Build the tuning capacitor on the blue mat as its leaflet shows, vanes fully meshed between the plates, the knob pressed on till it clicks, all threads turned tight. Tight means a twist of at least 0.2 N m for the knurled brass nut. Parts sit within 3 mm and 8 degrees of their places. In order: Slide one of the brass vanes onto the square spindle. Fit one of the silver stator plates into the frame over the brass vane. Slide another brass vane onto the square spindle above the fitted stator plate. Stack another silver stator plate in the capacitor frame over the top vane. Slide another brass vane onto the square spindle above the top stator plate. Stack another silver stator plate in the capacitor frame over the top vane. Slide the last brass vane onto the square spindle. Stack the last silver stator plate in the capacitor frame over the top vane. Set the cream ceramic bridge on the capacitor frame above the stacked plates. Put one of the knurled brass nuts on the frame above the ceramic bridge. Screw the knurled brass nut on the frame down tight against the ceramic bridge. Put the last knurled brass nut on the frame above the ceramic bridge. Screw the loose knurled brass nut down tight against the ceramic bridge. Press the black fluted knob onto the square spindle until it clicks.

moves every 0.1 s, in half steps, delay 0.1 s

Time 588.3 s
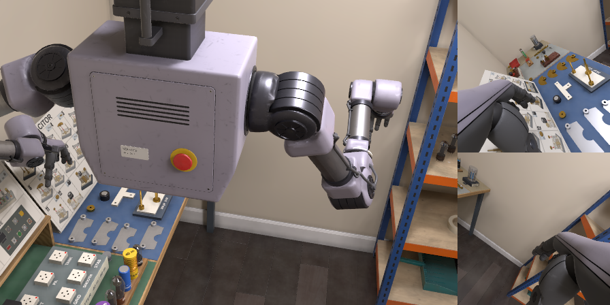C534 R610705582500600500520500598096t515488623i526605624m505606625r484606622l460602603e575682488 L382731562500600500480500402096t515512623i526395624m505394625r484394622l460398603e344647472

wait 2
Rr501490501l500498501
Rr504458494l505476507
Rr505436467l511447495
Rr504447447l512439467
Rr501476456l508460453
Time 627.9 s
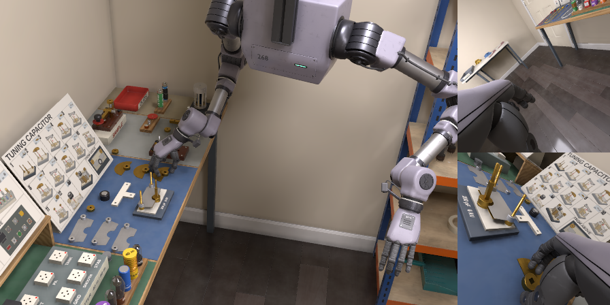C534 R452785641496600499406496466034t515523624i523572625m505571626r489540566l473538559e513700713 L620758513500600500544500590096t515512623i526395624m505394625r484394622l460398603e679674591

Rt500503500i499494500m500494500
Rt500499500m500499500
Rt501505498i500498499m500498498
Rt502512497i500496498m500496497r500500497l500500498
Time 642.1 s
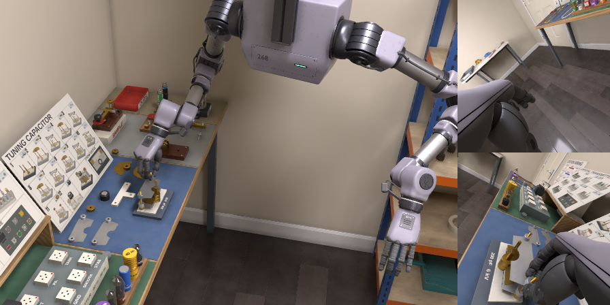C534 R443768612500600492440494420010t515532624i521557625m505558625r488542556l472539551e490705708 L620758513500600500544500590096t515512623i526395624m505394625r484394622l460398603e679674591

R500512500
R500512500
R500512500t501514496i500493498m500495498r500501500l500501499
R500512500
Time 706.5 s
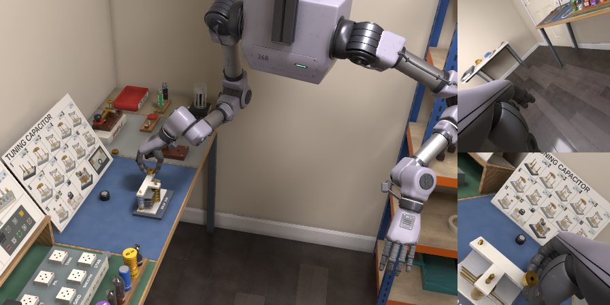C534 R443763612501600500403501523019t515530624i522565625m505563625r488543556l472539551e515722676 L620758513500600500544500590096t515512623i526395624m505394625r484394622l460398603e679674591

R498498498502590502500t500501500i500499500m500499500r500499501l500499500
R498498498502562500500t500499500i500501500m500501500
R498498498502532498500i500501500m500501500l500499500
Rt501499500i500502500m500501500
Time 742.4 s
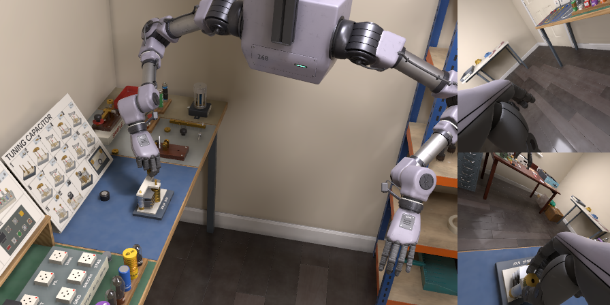C534 R443763612500600500552500415017t515529624i522561625m505562625r489540562l473537557e442678702 L620758513500600500544500590096t515512623i526395624m505394625r484394622l460398603e679674591

R500498500500538500500r500500497l500500498
R498498500500540500500t506536483i499482492m500481490r500501497l500500498
R498498500500538500500t507540480i498480492m500478489l500501498
R498498500500538500500t508544476i498477490m500476487r500501498l500501498
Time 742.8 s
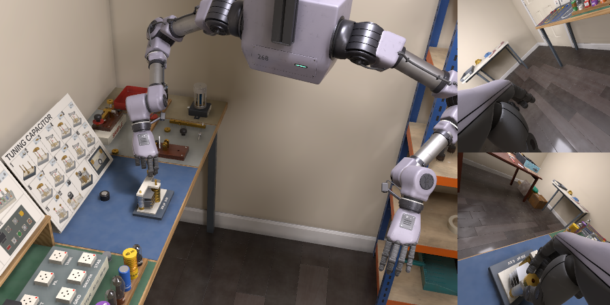C534 R444763612501600500528500404017t513530624i522561624m505562625r489540558l473537554e446679706 L620758513500600500544500590096t515512623i526395624m505394625r484394622l460398603e679674591

R498498500500540500500r500501498l500501498
R498500500500540502500t509543476l500501498
R498500502500530502500i498478490r500501499
R498498502500520502500
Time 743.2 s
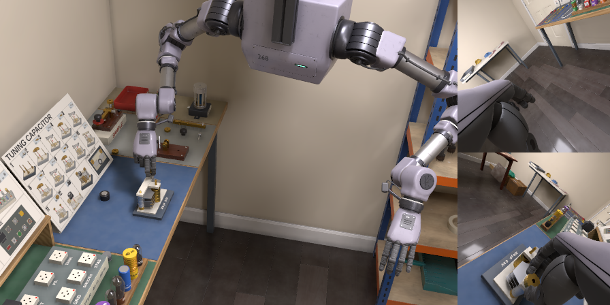C534 R444763612501600500501500400016t512530623i522560625m505562625r488542556l473539552e455685710 L620758513500600500544500590096t515512623i526395624m505394625r484394622l460398603e679674591

R496498501502514500500
R498498502502514500500t512543476r500501500l500501499
R498498502500514500500
R498498502500514500500
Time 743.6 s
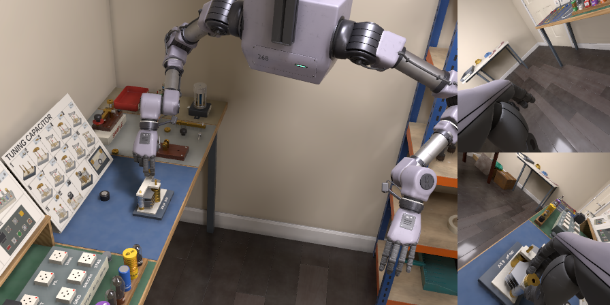C534 R444763612500600500491500400016t512530623i522560625m505562625r488542556l472540551e461688711 L620758513500600500544500590096t515512623i526395624m505394625r484394622l460398603e679674591

R498500502502524500500
R498500502502532500500
R500498502500528500500
R497498503500520500500
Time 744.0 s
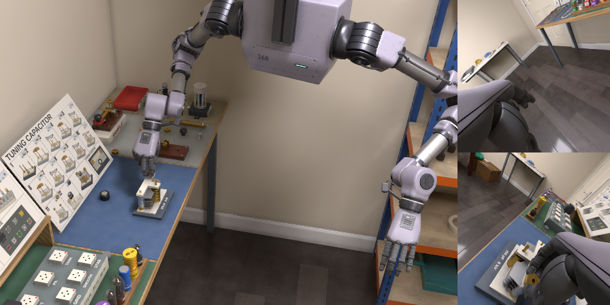C534 R444763612501600500474500403014t518532623i522559625m505563625r488543556l472540550e468693712 L621758513500600500544500590096t515512623i526395624m505394625r484394622l460398603e679674591

R495500503500490500500t505541477m500474485
hold
R495498503
hold
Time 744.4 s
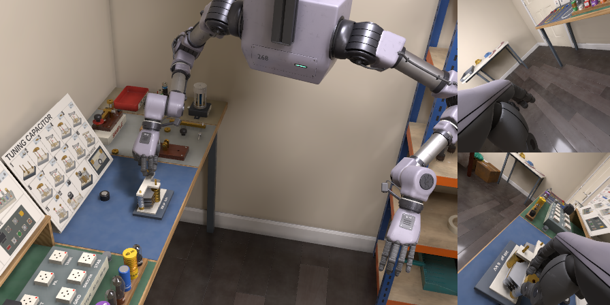C534 R444763612501600499477500403014t519532623i522559624m505562625r488543556l472540550e468693712 L620758513500600500544500590096t515512623i526395624m505394625r484394622l460398603e679674591

Rt503541477
hold
R498500502502504500500
R498500502502508500500
R498498502500510500500
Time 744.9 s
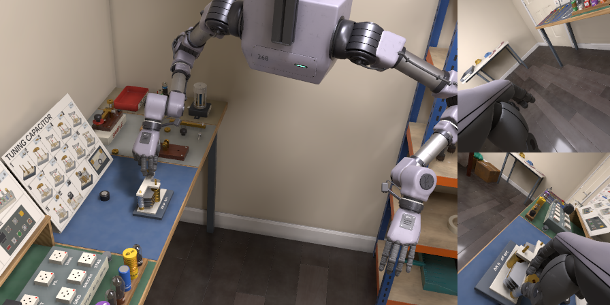C534 R444763612501600500475500403014t518532623i521559624m505562625r488543556l472540550e469693712 L620758513500600500544500590096t515512623i526395624m505394625r484394622l460398603e679674591

R497498503500510500500t503541478i498480491
R497500503502510500500
R496500501502512500500
R495500503502512500500
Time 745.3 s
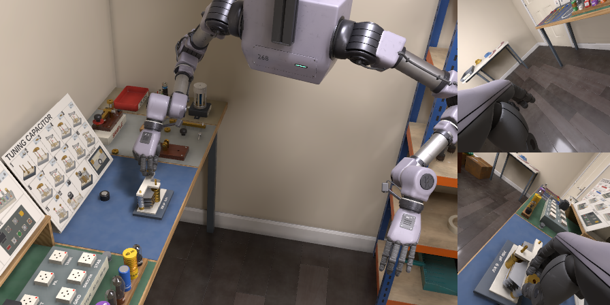C534 R444763612501600500469500405014t517532623i521558624m505563625r488543556l472540550e472696712 L620758513500600500544500590096t515512623i526395624m505394625r484394622l460398603e679674591

R495500503500512500500
R495500503500512500500
R495500503502512500500
R495500503502512500500
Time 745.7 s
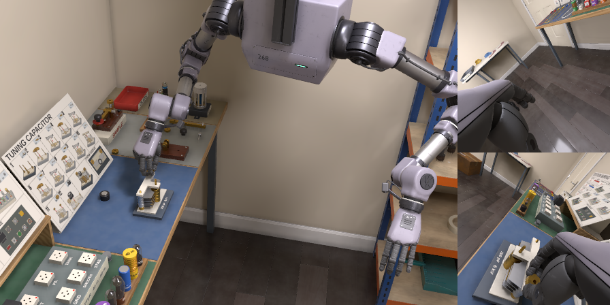C534 R444763612501600499461500408014t515531623i521558624m505563625r488543556l472540550e476698711 L620758513500600500544500590096t515512623i526395624m505394625r484394622l460398603e679674591

R495500503502512500500
R495500505502512500500i499482491m500473484
R495500505502512500500
R495500505502510500500
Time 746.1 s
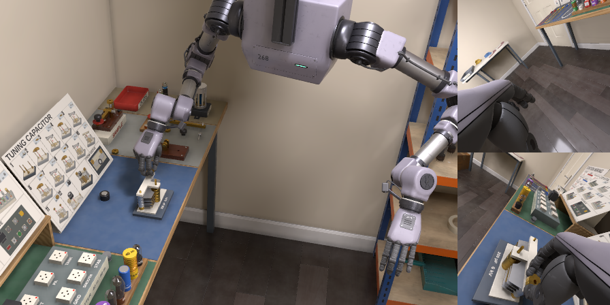C534 R444763612501600500453500412014t514531623i521557624m505564625r488543556l472540550e480701710 L621757513500600500544500590096t515512623i526395624m505394625r484394622l460398603e679674591

R497500503500500500500t506539478i499485493m500471483
Rt502531481i499484493m500475488
Rt504525484i498480491m500488495
Rt504522486
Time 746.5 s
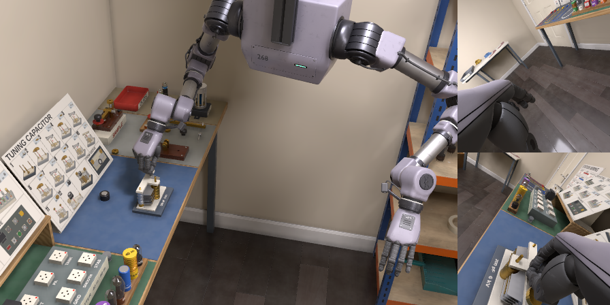C534 R443763611501600498451499413000t517551616i521556623m505548619r488543556l472540550e481702709 L620758513500600500544500590096t515512623i526395624m505394625r484394622l460398603e679674591

Rt504522485i498479490
hold
Rt504521486i498480491
R503498507t499482507i500504501m500509505l500500501
R505488507t498485507i500502502r500497510l501498509
R503478507t498489505i500503501m500507504r500497509l501498508
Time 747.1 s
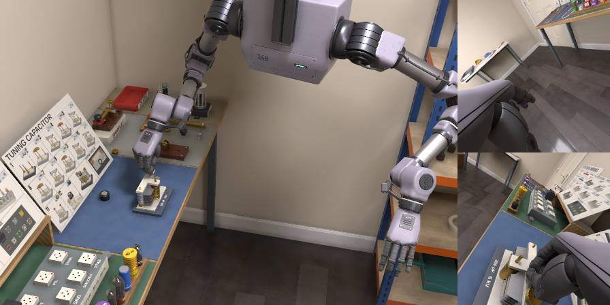C534 R444762611501600499451500413000t517547619i521557624m505549622r488543556l472540551e480700710 L620758513500600500544500590096t515512623i526395624m505394625r484394622l460398603e679674591

R500474502r500498506l500499505
R498482500t500498500i500502500m500501500
R500492498t500492501i501506501m500507501r500500501l500500501
Rt500486501i501510500m500513500r500500502
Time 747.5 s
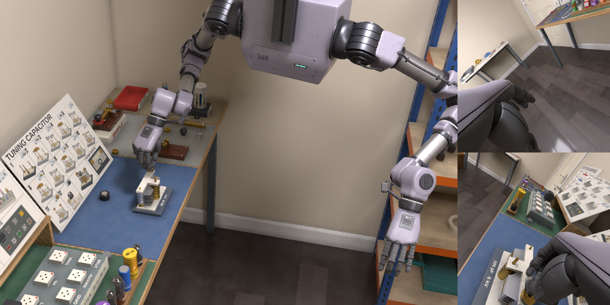C534 R444758612501600499451500413003t515539623i521559625m505555625r489540564l473538558e476698712 L620758513500600500544500590096t515512623i526395624m505394625r484394622l460398603e679674591

Ri501509500m500512501l500499502
Rt500492501m500508500
hold
hold
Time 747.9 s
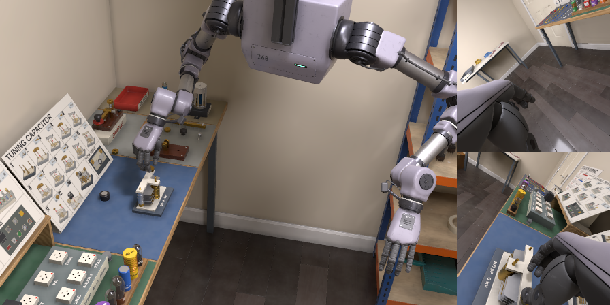C534 R444758612501600499451500413028t515526624i522569626m505568625r489540566l473537560e476698711 L620758513500600500544500590096t515512623i526395624m505394625r484394622l460398603e679674591

hold
hold
R498498510
R496498518502500502500
R493496521
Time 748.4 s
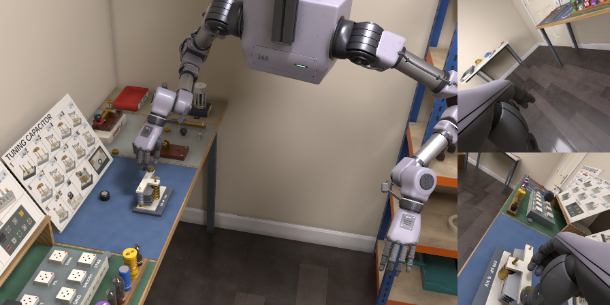C534 R444758613501600499451500413030t515524625i522569626m505569625r489540566l473537560e475696712 L620758513500600500544500590096t515512623i526395624m505394625r484394622l460398603e679674591

R494496519502500502500
R495498511
hold
hold
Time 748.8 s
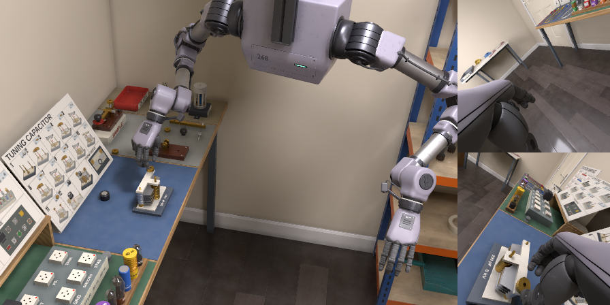C534 R442757616500600500451500413030t515524625i522569626m505569625r489540566l473537560e470690715 L620758513500600500544500590096t515512623i526395624m505394625r484394622l460398603e679674591

R502500500
hold
R500504500
R500510500
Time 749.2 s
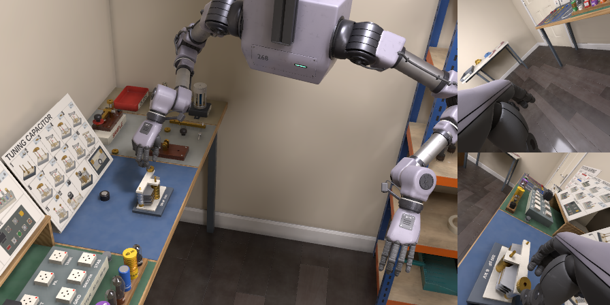C534 R442757616500600500451500413030t515524625i522569626m505569625r489540566l473537560e470690715 L620758513500600500544500590096t515512623i526395624m505394625r484394622l460398603e679674591

R500512500
R500512500
R500512500
R500512500
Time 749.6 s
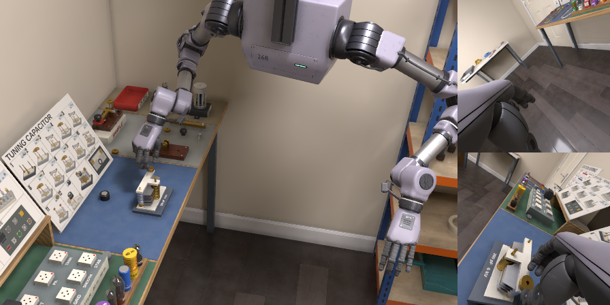C534 R442760616500600500451500413030t515524625i522569626m505569625r489540566l473537560e473692715 L620758513500600500544500590096t515512623i526395624m505394625r484394622l460398603e679674591

R500512500
R500512500
R500512500
R500510500
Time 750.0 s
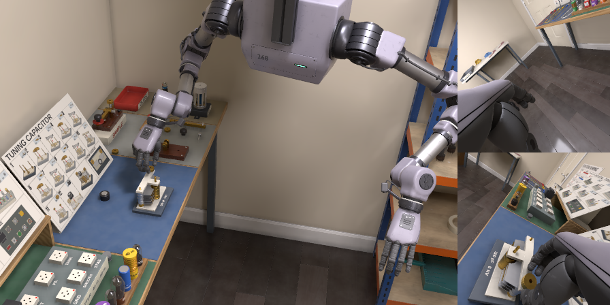C534 R442762616500600500451500413030t515524625i522569626m505569625r489540566l473537560e476695714 L620758513500600500544500590096t515512623i526395624m505394625r484394622l460398603e679674591

hold
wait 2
Rt500505500i500496500m500497500
Rt500507500i499494500m500495500
hold
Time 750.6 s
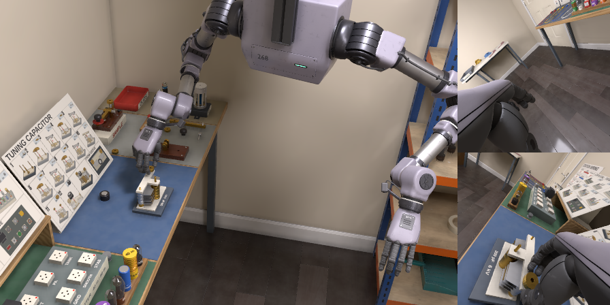C534 R442763616500600500451500413029t515525625i522569626m505569625r489540566l473537560e477696713 L620758513500600500544500590096t515512623i526395624m505394625r484394622l460398603e679674591

Rt500503500i499494500m500495500
R498500498t500500499i500498500m500495500
Rt501510497i500495498m500496498
Rt503530489i499487495m500489495r500500498l500500498
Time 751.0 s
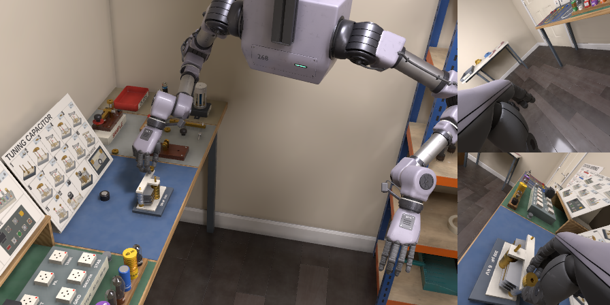C534 R442763616500600500451500413021t515528625i522563626m505564626r489540566l473537560e477696713 L620758513500600500544500590096t515512623i526395624m505394625r484394622l460398603e679674591

Rt506545477i498479491m500482490r500500497
Rt507548473i498476490m500480489l500500497
Ri498476489m500479489r500500497
Rr500500497l500500498
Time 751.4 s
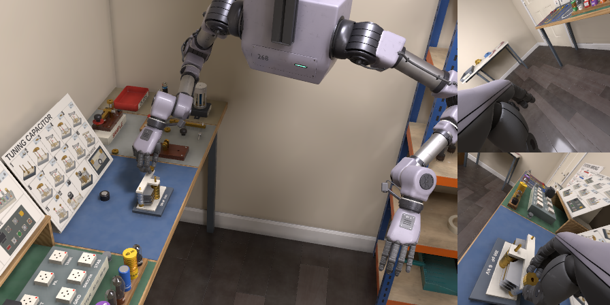C534 R442763616500600500451500413016t515531624i522562625m505562625r489540563l473537558e477696713 L620758513500600500544500590096t515512623i526395624m505394625r484394622l460398603e679674591

Rl500500498
Rr500500497l500500498
R498500498500504500500
R498500498500508500500r500501497l500501498
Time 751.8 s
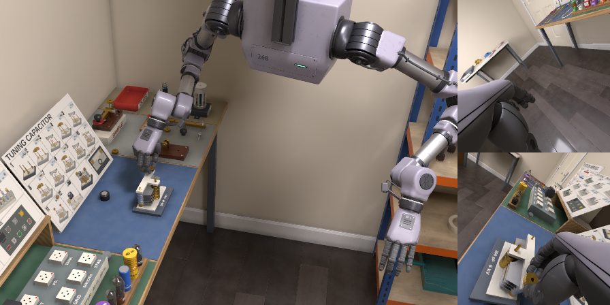C534 R442763616500600500451500413016t514531624i522562625m505562624r489540560l473537555e477696713 L620758513500600500544500590096t515512623i526395624m505394625r484394622l460398603e679674591

R498498498500512500500
R498498500500512500500
R498500500500512500500r500501498l500501498
R496500499500510500500
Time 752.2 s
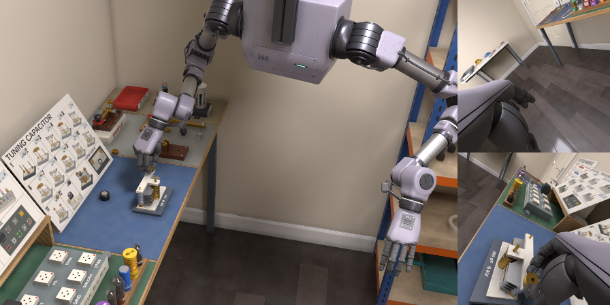C534 R443763616500600500445500417016t513531624i522562625m505563625r488541557l473538553e481698712 L620758513500600500544500590096t515512623i526395624m505394625r484394622l460398603e679674591

R498500500500512500500
R496498499500512502500t510546474r500501499l500501499
R496498499500512502500
R496500499500512500500
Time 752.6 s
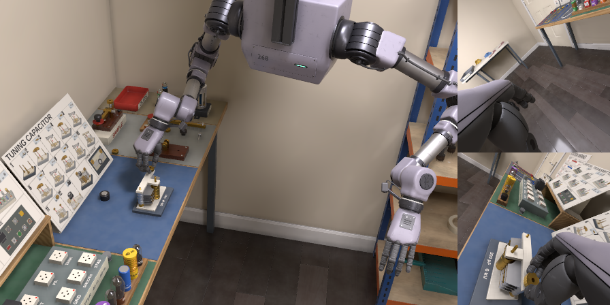C534 R443763616500600500438500421016t512531624i522562625m505563625r488542556l472539551e485701711 L620758513500600500544500590096t515512623i526395624m505394625r484394622l460398603e679674591

R496500499500512500500
R496498499500512500500t512546473i498477490m500478488
R496498501500512500500
R496500501500512500500
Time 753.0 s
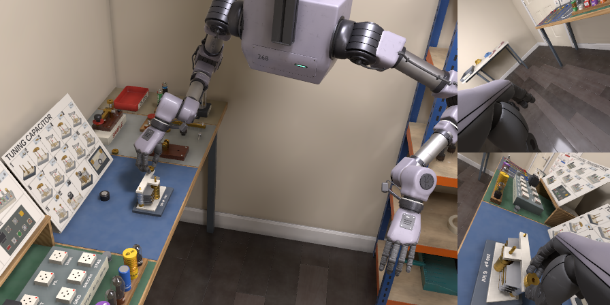C534 R443763616500600500432500426016t510531624i522561625m505563625r488543555l472540551e488703710 L620758513500600500544500590096t515512623i526395624m505394625r484394622l460398603e679674591

R496500501502512502500
R496498501502512502500t514546473
R496498501500510500500
R496498501500508500500
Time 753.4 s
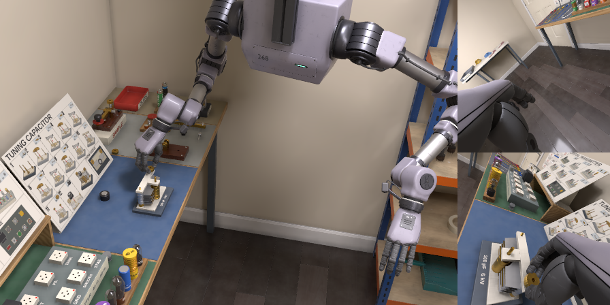C534 R443763616500600500427500432016t510531624i522561625m505563625r488543555l472540551e492705708 L620758513500600500544500590096t515512623i526395624m505394625r484394622l460398603e679674591

hold
R498500500500506500500
R496500501500506500500
R498500502500506500500t514546473
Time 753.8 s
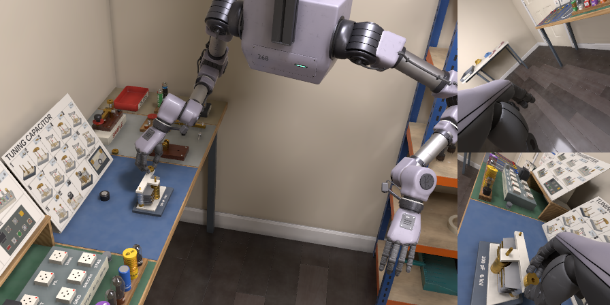C534 R443763616500600500424500435016t512531624i522562625m505563625r488543555l472540551e493706707 L620758513500600500544500590096t515512623i526395624m505394625r484394622l460398603e679674591

hold
R498498502502506500500
hold
R498500500500506500500
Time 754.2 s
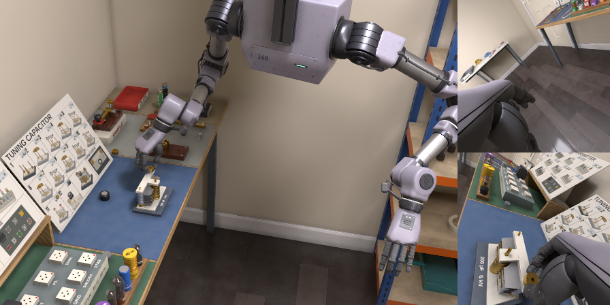C534 R442763616500600500423500437016t514531624i522562625m505563625r488543555l472540551e494707706 L620758513500600500544500590096t515512623i526395624m505394625r484394622l460398603e679674591

R498500500500506500500
R498500500500506500500
R498500500500506500500
R498498500500506502500
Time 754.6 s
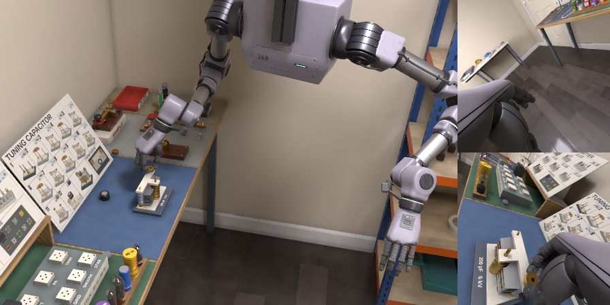C534 R442763616500600500421500439016t514531624i522562625m505563624r488543555l472540551e495708705 L620758513500600500544500590096t515512623i526395624m505394625r484394622l460398603e679674591

R498500500500506502500
R498500500500506500500
hold
R498498500500506500500
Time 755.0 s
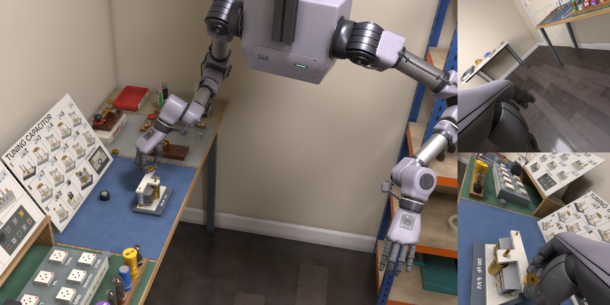C534 R442763616500600500419500441016t514531624i522562625m505563624r488543555l472540551e497708704 L620758513500600500544500590096t515512623i526395624m505394625r484394622l460398603e679674591

R498498500500510500500
R498500500500512500500
R498500500500512500500
R498500500500512500500
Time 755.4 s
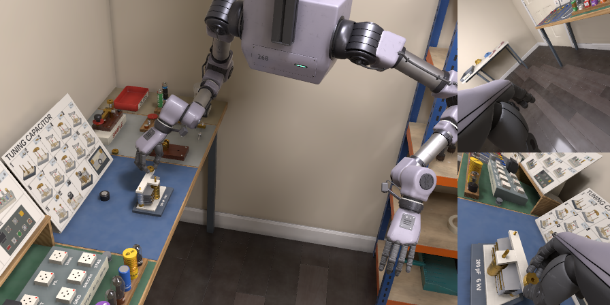C534 R442763616500600500416500445016t514531624i522562625m505563624r488543555l472540551e498710703 L620758513500600500544500590096t515512623i526395624m505394625r484394622l460398603e679674591

R498500500500510500500t513546472i498476489
R498498500500508500500
R500500500500498500500
hold
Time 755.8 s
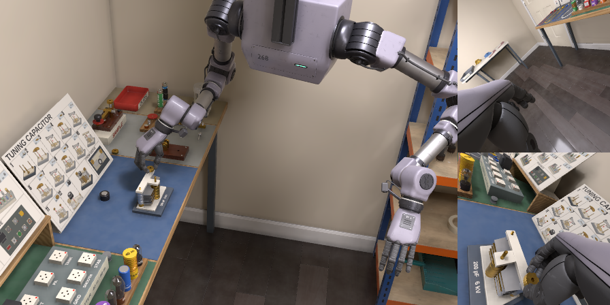C534 R442763616501600500413500450016t514531624i522562625m505563624r488543555l472540551e500711701 L620758513500600500544500590096t515512623i526395624m505394625r484394622l460398603e679674591

hold
hold
hold
R498500500500488500500
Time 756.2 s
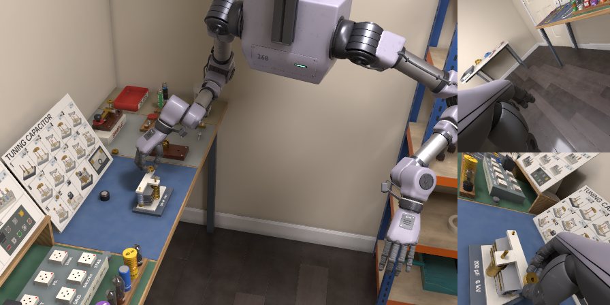C534 R442763616500600500415500448016t515531624i522562625m505563624r488543555l472540551e500710702 L620758513500600500544500590096t515512623i526395624m505394625r484394622l460398603e679674591

R498500500500476500500
R500500500500474500500
R500500498500480500500t507537482i498480492m500484492
Rt501513496i499493498m500495498
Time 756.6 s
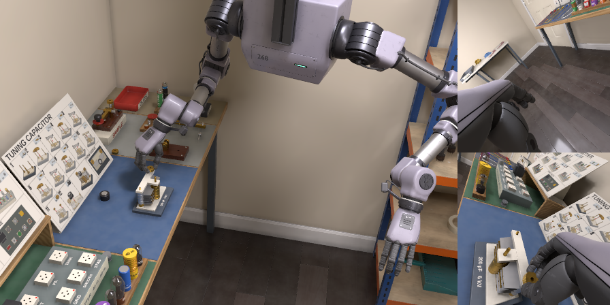C534 R442763616500600500424500435016t518532624i522563625m505562624r488543555l472540551e493706707 L620758513500600500544500590096t515512623i526395624m505394625r484394622l460398603e679674591

Rt498499500i500499500m500501500
R501500496500500500500i500500499m500501500
Rt499500500i500501500m500501500
Rt500501500i500501500m500501500
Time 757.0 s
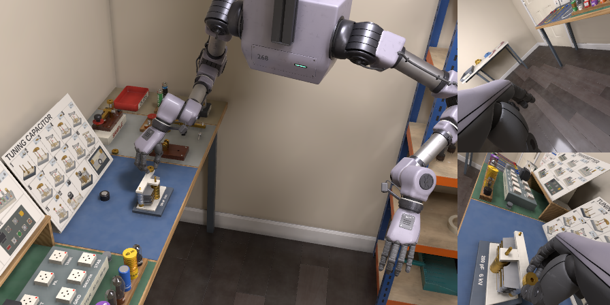C534 R442763616500600500426500433020t517528625i522564625m505563625r488543555l472540551e492706707 L620758513500600500544500590096t515512623i526395624m505394625r484394622l460398603e679674591

Rt500499499i500503500m500503500
Rt500494499i501506500m500507500r500499503l500499502
Ri500505500m500509500r500499505l500499504
Rt499496500i500502500m500505500r500500507l500499504
